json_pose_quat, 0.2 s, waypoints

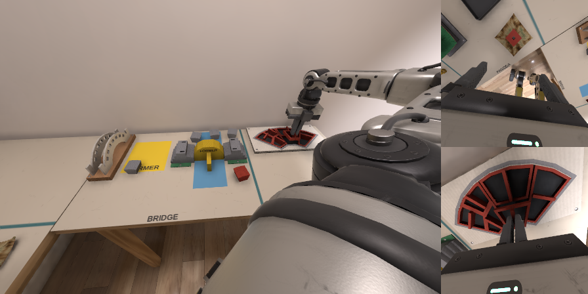R 218 -640 59, 1 0 -100, -78 -63 0, 5. L 486 267 243, 0 0 -100, 0 -100 0, 110. Base. Head -46 42. Camera 98 -61 424, 51 -54 -67, -73 -69 0
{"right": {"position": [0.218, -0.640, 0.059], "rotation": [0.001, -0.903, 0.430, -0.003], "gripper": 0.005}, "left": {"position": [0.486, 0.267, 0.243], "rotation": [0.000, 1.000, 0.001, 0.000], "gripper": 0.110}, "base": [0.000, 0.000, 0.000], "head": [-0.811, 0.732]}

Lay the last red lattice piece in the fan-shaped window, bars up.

{"right": {"position": [0.218, -0.639, 0.053], "rotation": [0.002, -0.903, 0.430, 0.001], "gripper": 0.000}}
